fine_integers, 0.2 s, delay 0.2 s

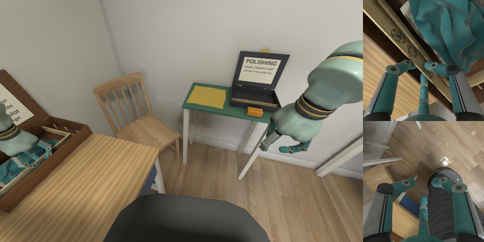R 389 -233 226, 17 0 -98, -98 0 -17, 40, tips 0 -28 147, 24 14 147, -24 14 147. L 341 620 61, -1 4 -100, 29 95 4, 20, tips 0 12 144, 15 -14 148, -20 -9 147. Base. Camera 107 11 551, 73 8 -68, 11 -99 0
38912,-23335,22562,-21346,21288,-1893,4042,0,-2845,14655,2446,1377,14666,-2414,1441,14686,34077,62042,6111,-4654,-30878,-599,2024,0,1166,14370,1497,-1415,14763,-2003,-935,14672,0,0,0

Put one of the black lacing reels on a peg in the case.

38915,-23314,22562,-21351,21293,-1870,4114,0,-2897,14650,2458,1376,14673,-2526,1476,14674,34017,61751,6474,-4654,-30833,1618,2156,0,1373,14587,1859,-1194,14665,-1895,-992,14757,14,3,-2
